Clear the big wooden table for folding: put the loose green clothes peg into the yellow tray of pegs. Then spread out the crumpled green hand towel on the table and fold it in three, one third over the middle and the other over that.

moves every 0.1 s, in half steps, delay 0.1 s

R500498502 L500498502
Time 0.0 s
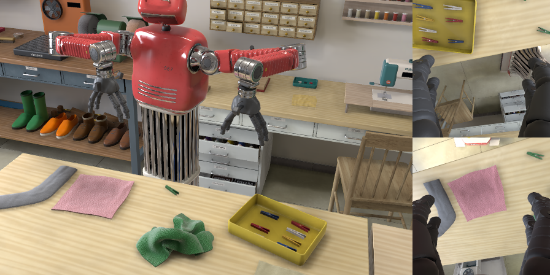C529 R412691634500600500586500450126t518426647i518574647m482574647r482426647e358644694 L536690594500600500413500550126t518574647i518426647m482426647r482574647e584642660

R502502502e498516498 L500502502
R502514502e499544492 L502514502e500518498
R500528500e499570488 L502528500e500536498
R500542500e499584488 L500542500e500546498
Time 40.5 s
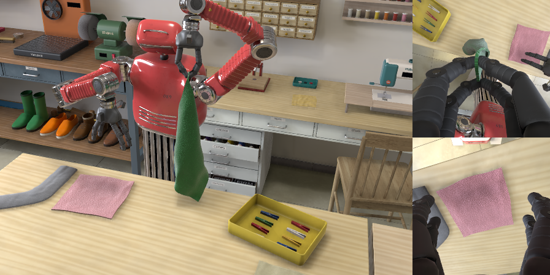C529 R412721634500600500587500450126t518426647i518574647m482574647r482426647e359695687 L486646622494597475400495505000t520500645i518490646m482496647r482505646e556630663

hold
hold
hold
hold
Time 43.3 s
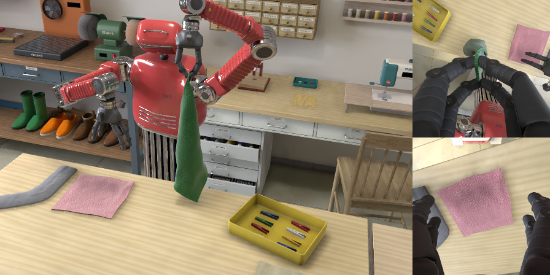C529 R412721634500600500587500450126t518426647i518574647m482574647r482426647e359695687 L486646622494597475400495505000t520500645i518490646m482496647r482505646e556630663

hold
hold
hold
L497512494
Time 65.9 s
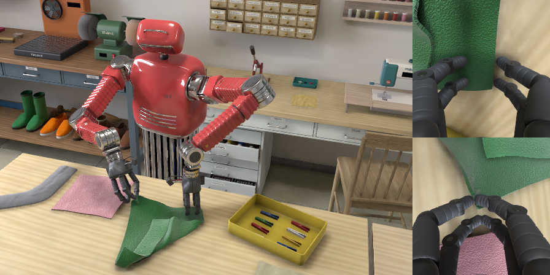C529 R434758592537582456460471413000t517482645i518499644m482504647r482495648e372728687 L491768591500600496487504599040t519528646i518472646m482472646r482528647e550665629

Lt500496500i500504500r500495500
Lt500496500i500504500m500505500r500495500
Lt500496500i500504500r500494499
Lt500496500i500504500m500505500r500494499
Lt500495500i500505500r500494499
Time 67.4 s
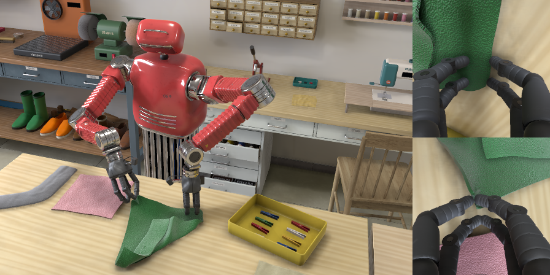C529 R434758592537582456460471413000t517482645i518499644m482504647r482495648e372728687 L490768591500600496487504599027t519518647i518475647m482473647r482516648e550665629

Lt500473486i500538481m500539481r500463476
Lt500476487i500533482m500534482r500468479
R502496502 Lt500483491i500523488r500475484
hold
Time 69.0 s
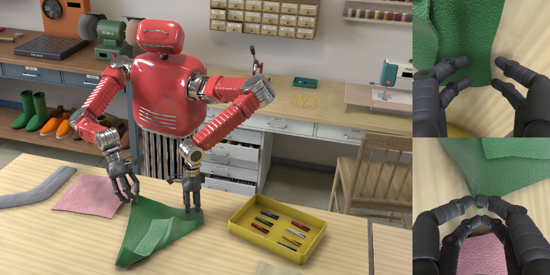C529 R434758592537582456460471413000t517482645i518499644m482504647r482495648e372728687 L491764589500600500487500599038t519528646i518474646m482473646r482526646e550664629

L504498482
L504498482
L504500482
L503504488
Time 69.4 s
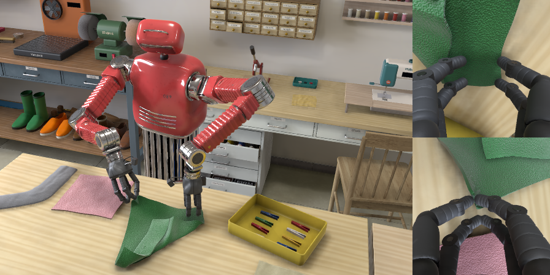C529 R434758592537582456460471413000t517482645i518499644m482504647r482495648e372728687 L492764585500600500487500599042t519529646i518471646m482471646r482529646e549665628

L503510492
L502514496
L502516500
hold
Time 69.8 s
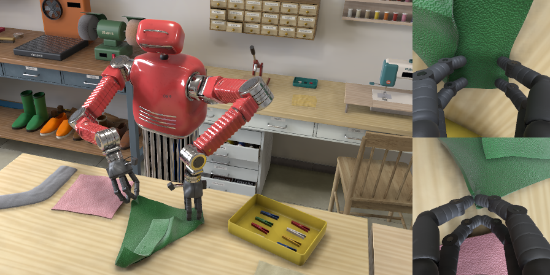C529 R434758592537582456460471413000t517482645i518499644m482504647r482495648e372728687 L492767583500600500487500599042t519529646i518471646m482471647r482529646e548667627

hold
Lt499500501r500499501
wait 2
Lt500498500i500501500m500501500r500499500
Lt500495500i500504500m500504500r500495500
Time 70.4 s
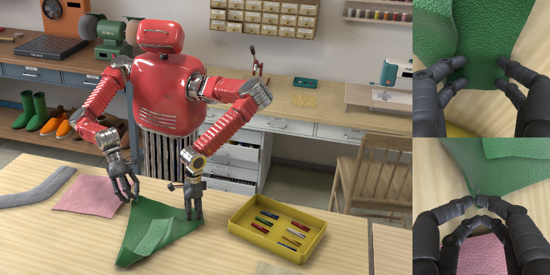C529 R434758592537582456460471413000t517482645i518499644m482504647r482495648e372728687 L492767583500600500487500599041t518529647i518471646m482471646r482529647e548667627

Lt500494500
L502504500t500494500i500505500m500504500r500495500
Lt500494499i500505500m500504500r500495500
Lt500493499m500504500r500495500
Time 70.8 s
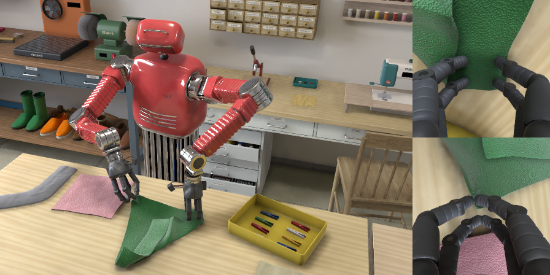C529 R434758592537582456460471413000t517482645i518499644m482504647r482495648e372728687 L492767583500600500487500599035t518525647i518474647m482474646r482525647e548667627

Lt500498499i500505500m500504500r500495500
Li500505500m500505500r500495500
Li500506500r500495500
Li500506500m500505500r500494500
Lt500499500i500507499m500506500
Li500508499m500506500r500498499
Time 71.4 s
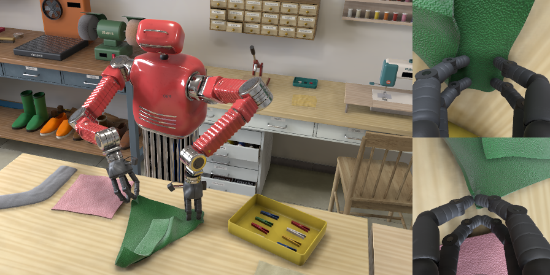C529 R434758592537582456460471413000t517482645i518499644m482504647r482495648e372728687 L492767583500600500487500599032t518524647i518476648m482478647r482522647e548667627

Lm500506499
Li500507499m500507499
Li500506500r500499500
Lt500499500i500506500
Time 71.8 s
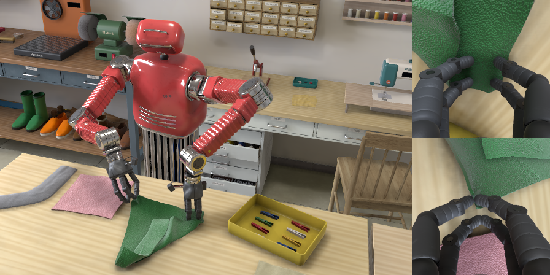C529 R434758592537582456460471413000t517482645i518499644m482504647r482495648e372728687 L492767583500600500487500599026t518524647i518482647m482481647r482522647e548667627

Li500507500m500507500r500499500
Li500508499
Li500503499m500506500
L502506504m500508499
Lm500508499
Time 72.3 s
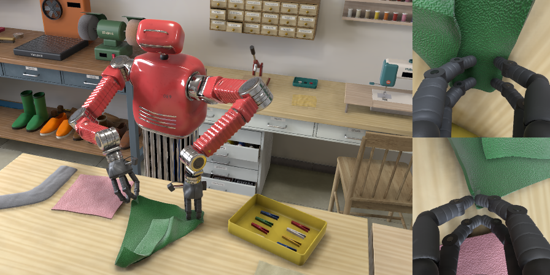C529 R434758592537582456460471413000t517482645i518499644m482504647r482495648e372728687 L492767582500600500487500599023t518524647i518485648m482485648r482523647e548667627

Lt500493498i500512496m500511495r500490497
Lt500481493i500527487m500526486r500474490
Lt500473487i500538476m500536476r500462480
Lt500476487i500533477m500531478r500466480
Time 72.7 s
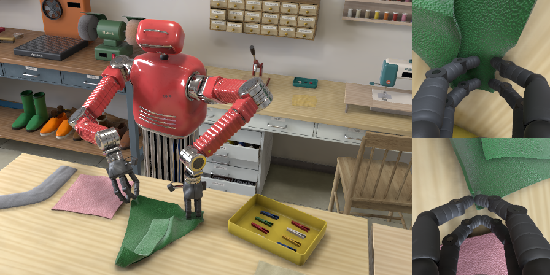C529 R434758592537582456460471413000t517482645i518499644m482504647r482495648e372728687 L492768583500600500487500599005t518516645i518496644m482498643r482514644e548667627

Lt500480490i500526483m500528481r500469482
Li500525483
Lt500479490
Li500526481m500528479
Lt500478489r500468481
hold
Lm500529479
Lr500468480
L502496502i500526482m500528480r500469481
R506498503 L502484502t501488494i500513492m500515490r500480490
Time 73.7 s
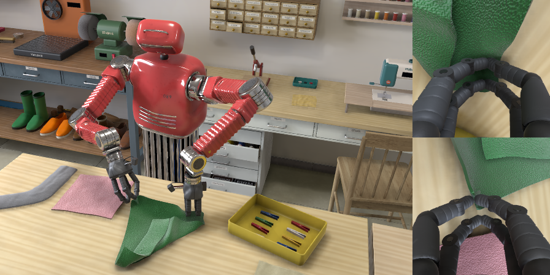C529 R434758592537582456460471413000t517482645i518499644m482504647r482495648e372728687 L492768583500600500487500599000t518512644i518503641m482501642r482510644e548667627

R512498503 L500470502t501505500i500488502m500489501r500502499
R518496504 L498462504t500515503i500471505m500473505r500516503
R518496504 L493462507t500515503i500471505m500473504r500518503
R516498504 L488466513i500480503m500481503
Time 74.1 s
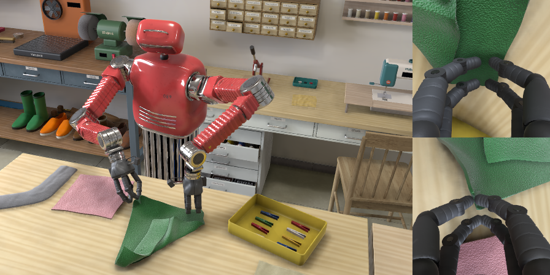C529 R437758592537582456460471413000t517482645i518499644m482504647r482495648e373728686 L492762583500600500487500599020t518521646i518485645m482485645r482518645e549665628

R516498504 L484468518t500504500
R516496504 L482470520
R514496504 L486476518
L493486509
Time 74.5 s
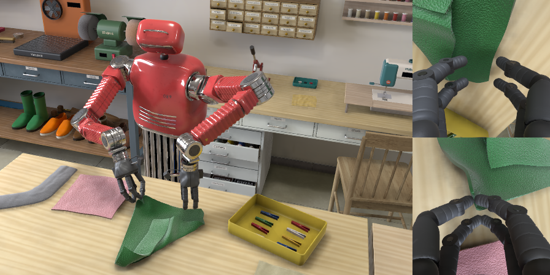C529 R440758592537582456460471413000t517482645i518499644m482504647r482495648e375728686 L488756587500600500487500599040t518528646i518472646m482472647r482528646e549662630

L498494504
hold
hold
hold
L504498500499500506500t500502500i500498500m500497500r500502500
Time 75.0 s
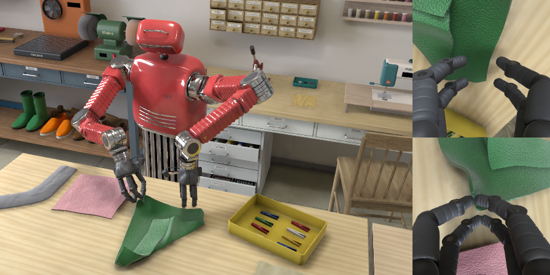C529 R440758592537582456460471413000t517482645i518499644m482504647r482495648e376728686 L488755587500600500487500599040t518528646i518472646m482472647r482528646e549661630

L506500499498500514500i500497500
L510502497497502522500t500502500r500502500
L513504495497502528500
L515504494494502534500
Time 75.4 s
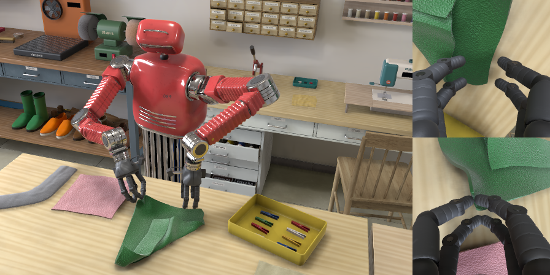C529 R440758592537582456460471413000t517482645i518499644m482504647r482495648e376728686 L489756587488599499488500599044t518530646i518470646m482470647r482530646e555664632

L515506494494502536500
L515506494496502538500
L515506494496500536500
L515506494494500536500
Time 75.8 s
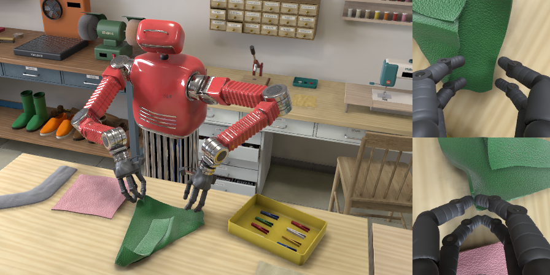C529 R440758592537582456460471413000t517482645i518499644m482504647r482495648e376728686 L491758585462592496489499599045t518530646i518469646m482470647r482530646e570678639

L513508495494502534500
L511508495497502530500
L509510495497502524500
L507516495498500514500
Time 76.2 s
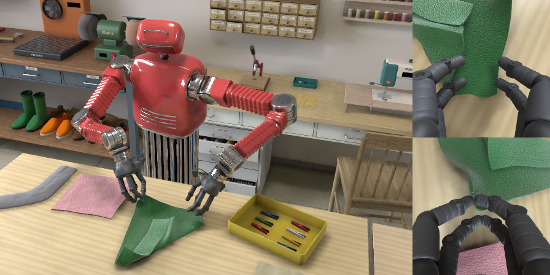C529 R440758592537582456460471413000t517482645i518499644m482504647r482495648e376728685 L493760583440580494490500599045t518530646i518469646m482470647r482530646e580692647

L507522495
L502524496
L500522496
L502512498
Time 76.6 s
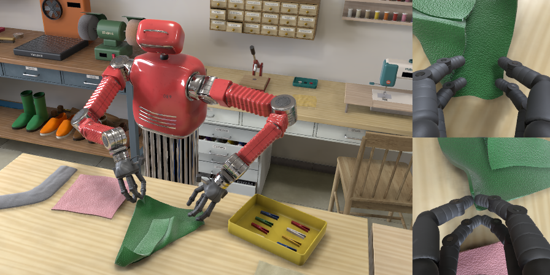C529 R440758592537582456460471413000t517482645i518499644m482504647r482495648e376728686 L494764582439579494490500599045t518530646i518469646m482470647r482530646e579692647

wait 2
R502498500
Lm500498501
Lt500497500i500503500m500502500r500497500
Lt500495500i500505500m500504500r500495500
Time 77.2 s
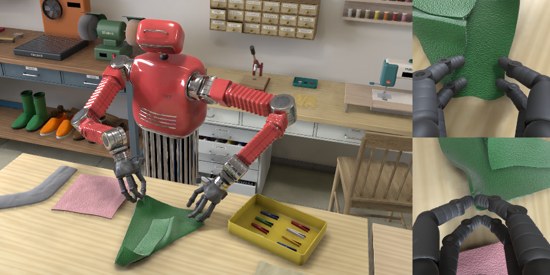C529 R440758593537582456460471413000t517482645i518499644m482504647r482495648e376728685 L494765582438579494490500599045t518530646i518469646m482471646r482531646e578691646

hold
Lt500495500i500505500m500504500r500495500
Lt500495500i500505500m500504500r500495500
Lt500495500i500505500m500504500r500495500
